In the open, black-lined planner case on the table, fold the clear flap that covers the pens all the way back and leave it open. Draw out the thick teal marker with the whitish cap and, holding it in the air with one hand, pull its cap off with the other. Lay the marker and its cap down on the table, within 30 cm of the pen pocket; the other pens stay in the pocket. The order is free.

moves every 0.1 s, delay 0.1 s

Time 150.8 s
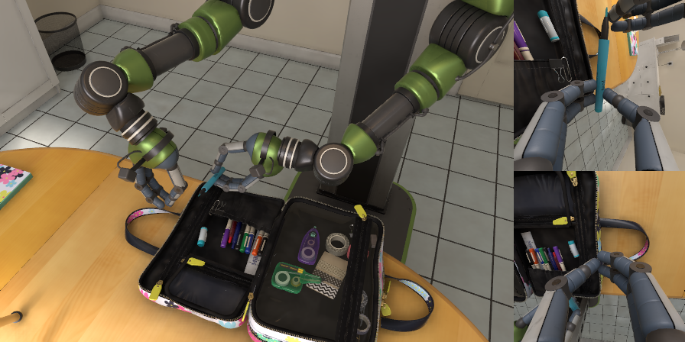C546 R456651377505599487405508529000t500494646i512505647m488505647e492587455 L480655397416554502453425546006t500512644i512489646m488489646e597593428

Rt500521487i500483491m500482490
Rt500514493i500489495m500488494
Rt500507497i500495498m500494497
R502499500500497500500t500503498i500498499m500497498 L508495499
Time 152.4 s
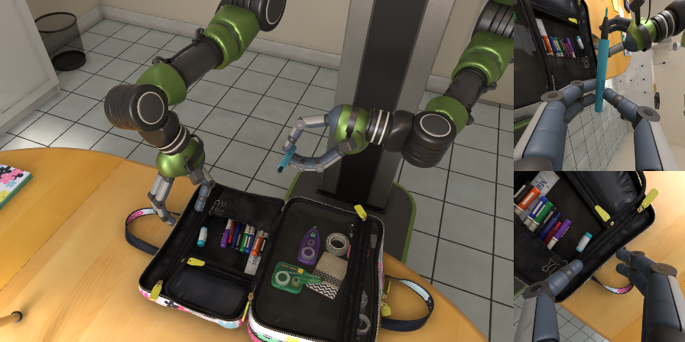C546 R465656373495596472423478440048t500467645i512532647m488532647e499588452 L517633390416554502453425546006t500512644i512489646m488489646e624599447

R515506496505462513500
R514506495508463511500
R513505495513464507500
R512505494518466503500
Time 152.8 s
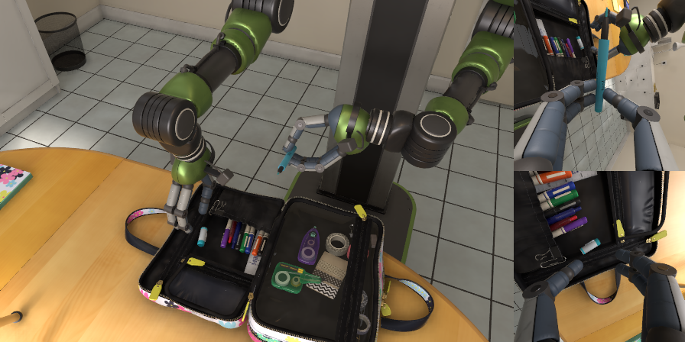C546 R470658372493596472460472413048t500467645i512531647m488532647e503588449 L517633390416554502453425546006t500512644i512489646m488489646e624599447

R511504494522467500500
R510504494523469498500
R508502497517478498500
R505499499509488499500
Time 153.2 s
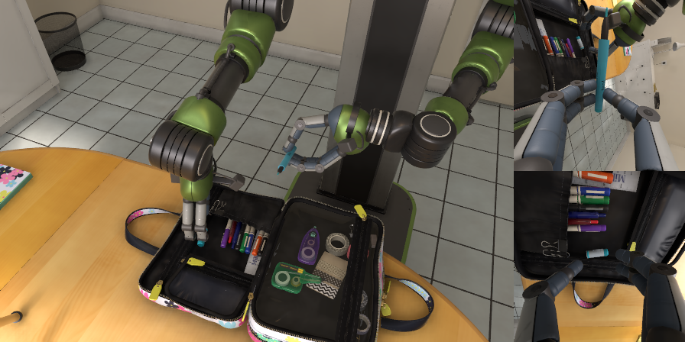C546 R473660370498600492497492400048t500467645i512531647m488532647e502579435 L517633390416554502453425546006t500512644i512489646m488489646e624599447

R503499502
hold
hold
hold
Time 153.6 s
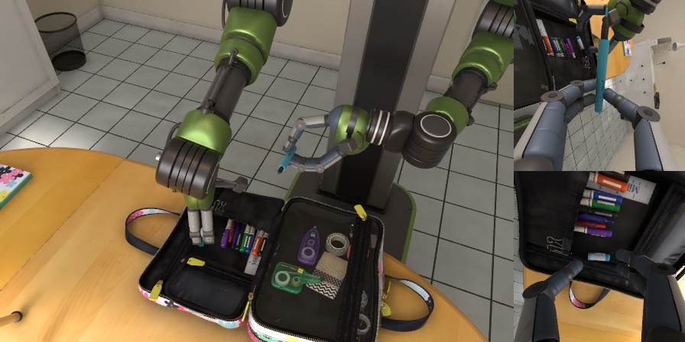C546 R475660370500600500508500400048t500467645i512531647m488532647e502574429 L517633390416554502453425546006t500512644i512489646m488489646e625599447

hold
hold
L500500500
hold
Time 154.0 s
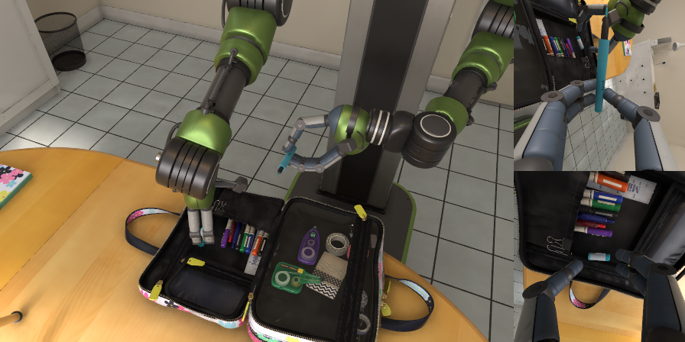C546 R475660369500600500508500400048t500467645i512531647m488532647e502574429 L517633390416554502453425546006t500512644i512489646m488489646e624599447

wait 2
R500501501 L500502501
R500506501e499505498 L500507501e499508499
R501512501e499512498 L500513501e499514499
R501514501e500516499 L500514501e499517499
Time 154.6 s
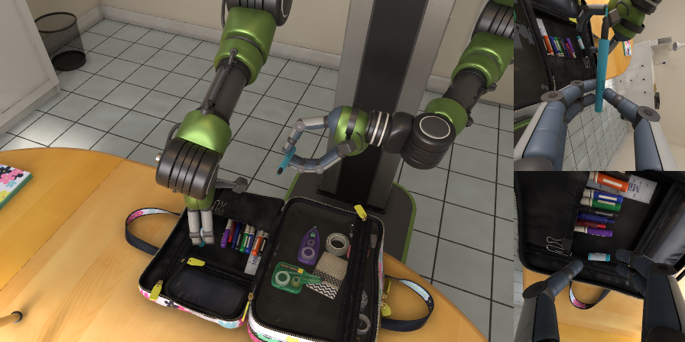C546 R474661370500600500508500400048t500467645i512531647m488532647e502574429 L516634390416554502453425546006t500512644i512489646m488489646e624599447

R501509501e500511499 L501510501e499512499
R500504501 L501504501
hold
hold
